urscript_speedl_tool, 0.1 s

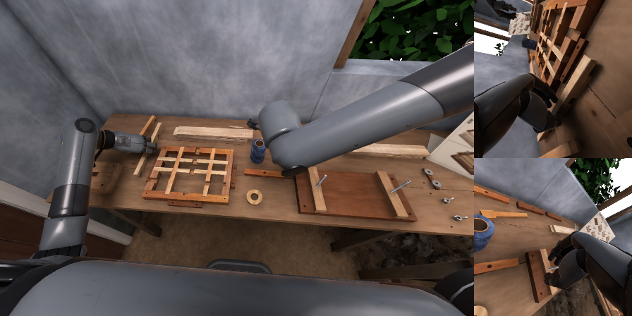R 179 420 288, 12 98 -16, 80 -1 59, 26, tips 17 26 123, 25 68 125, 6 68 125, -13 40 67. L -372 550 447, 2 83 56, -100 0 3, 26, tips 17 -26 123, 25 -68 125, 6 -68 124, -13 -40 67. Base. Head 4 54. Camera 582, 0 81 59, 100 0 0

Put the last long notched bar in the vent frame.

speedl(in_tool([0.000, 0.000, 0.000, 0.00, 0.00, 0.00]), a=5) # right
rq_move(186) # right
set_thumb([0.000, 0.000, 0.000]) # right
set_index([0.000, 0.000, 0.000]) # right
set_middle([0.000, 0.000, 0.000]) # right
set_ring([0.000, 0.000, 0.000]) # right
speedl(in_tool([0.010, 0.002, 0.017, 0.00, 0.00, 0.00]), a=5) # left
rq_move(186) # left
set_thumb([0.000, 0.000, 0.000]) # left
set_index([0.000, 0.000, 0.000]) # left
set_middle([0.000, 0.000, 0.000]) # left
set_ring([0.000, 0.000, 0.000]) # left
set_base([0.000, 0.000, 0.00])
set_head([0.00, 0.00])
